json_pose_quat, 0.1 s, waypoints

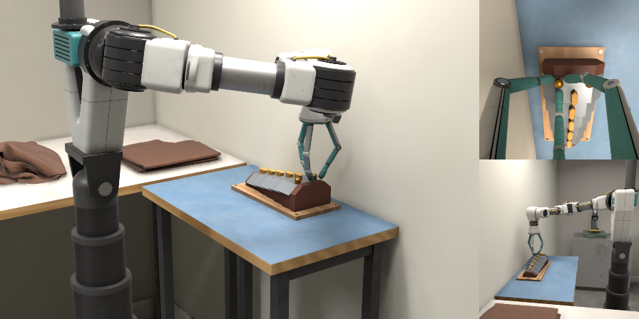R 568 -80 938, 0 0 -100, -89 46 0, 22, tips 0 -17 199, 14 9 199, -15 9 199. Camera -468 -1450 1486, 49 83 -28, 86 -51 -1
{"arm": {"position": [0.568, -0.080, 0.938], "rotation": [0.000, -0.521, 0.854, 0.000], "gripper": 0.022, "thumb": [0.000, -0.017, 0.199], "index": [0.014, 0.009, 0.199], "middle": [-0.015, 0.009, 0.199]}}

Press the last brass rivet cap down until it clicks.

{"arm": {"position": [0.568, -0.080, 0.955], "rotation": [0.002, -0.518, 0.855, 0.000], "gripper": 0.023, "thumb": [0.000, -0.018, 0.199], "index": [0.016, 0.009, 0.199]}}
